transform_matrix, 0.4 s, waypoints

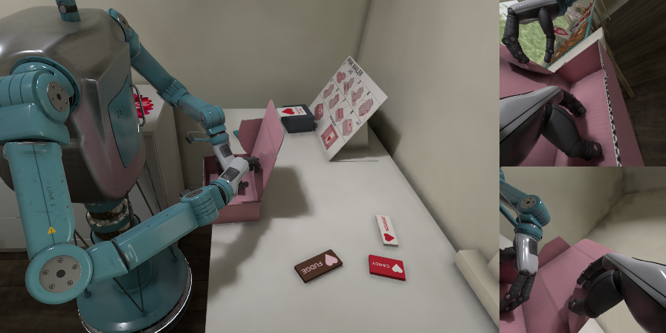R 469 -104 894, 45 56 -70, 43 55 72, 31, tips 15 24 125, 21 69 125, 4 71 126. L 406 16 767, 1 0 -100, -53 85 -1, 61, tips 15 -8 124, 20 -83 125, 4 -86 125. Base. Camera 418 -768 1446, 6 79 -61, 100 -6 2
right matrix: -0.783 0.434 0.446 0.469 0.622 0.546 0.561 -0.104 0.000 0.717 -0.698 0.894; gripper: 0.031; thumb: 0.015 0.024 0.125; index: 0.021 0.069 0.125; middle: 0.004 0.071 0.126
left matrix: -0.851 -0.526 0.007 0.406 -0.526 0.851 -0.005 0.016 -0.003 -0.008 -1.000 0.767; gripper: 0.061; thumb: 0.015 -0.008 0.124; index: 0.020 -0.083 0.125; middle: 0.004 -0.086 0.125
base: 0.000 0.000 0.000

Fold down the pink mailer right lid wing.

right matrix: -0.893 0.296 0.340 0.421 0.451 0.585 0.675 -0.162 0.001 0.755 -0.655 0.895; index: 0.022 0.069 0.126; middle: 0.004 0.070 0.126
left matrix: -0.851 -0.525 0.001 0.404 -0.525 0.851 -0.002 0.018 0.000 -0.003 -1.000 0.756; gripper: 0.063; thumb: 0.015 -0.008 0.125; index: 0.021 -0.086 0.125
